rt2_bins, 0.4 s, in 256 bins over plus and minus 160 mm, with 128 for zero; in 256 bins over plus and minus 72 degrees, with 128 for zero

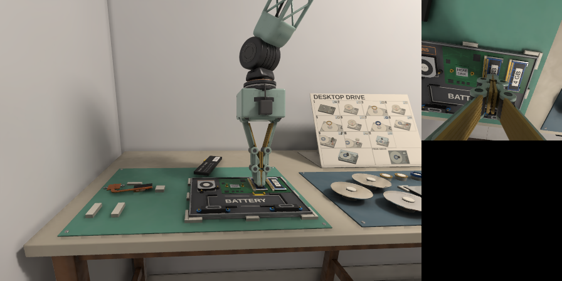R 605 -491 41, 0 24 -97, -100 0 0, 0. Base. Camera 781 57 288, -7 -97 -25, -100 6 1

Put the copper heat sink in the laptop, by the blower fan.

0 118 128 155 131 128 112 226 128 128 128
